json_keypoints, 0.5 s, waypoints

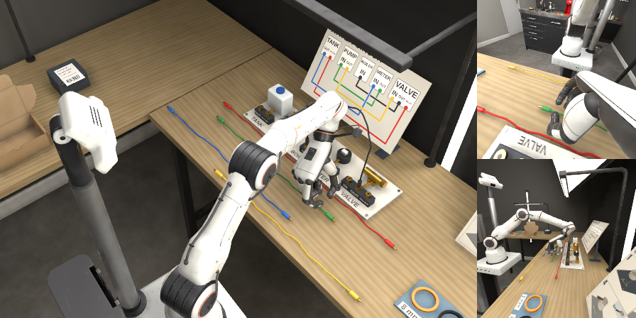R 586 65 41, 6 -45 -89, -100 -6 -4, 9, tips 24 45 154, 25 89 157, 9 62 106, -14 57 94, -31 56 85. Base. Camera -172 -608 1373, 36 55 -75, 81 -58 -3
{"arm": {"points": [578.1, 119.3, 147.6, 600.1, 66.2, 41.2, 571.1, 64.6, 40.0], "thumb": [24.5, 44.8, 154.4], "index": [25.1, 88.6, 156.8], "middle": [9.0, 61.9, 105.6], "ring": [-14.3, 57.1, 93.7], "little": [-30.6, 55.6, 84.9]}, "base": [0.0, 0.0, 0.000]}

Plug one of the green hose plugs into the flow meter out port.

{"arm": {"points": [567.8, 89.5, 114.7, 589.5, 36.1, 8.5, 560.7, 34.5, 7.3], "thumb": [24.6, 44.6, 154.5], "index": [25.0, 88.2, 156.7], "middle": [8.9, 61.4, 105.0], "ring": [-14.4, 57.5, 93.5], "little": [-29.9, 55.7, 84.2]}}
